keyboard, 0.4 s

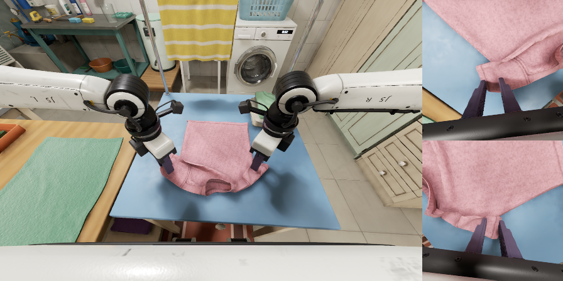R 152 409 225, 0 100 0, 63 0 77, 28. L -146 410 215, 0 100 -1, 74 0 -68, 30. Base. Head 0 52. Camera 1228, 0 79 61, 100 0 0

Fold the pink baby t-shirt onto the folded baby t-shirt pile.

R> a1 f4 s1 x10 L> d2 f4 s2 x10
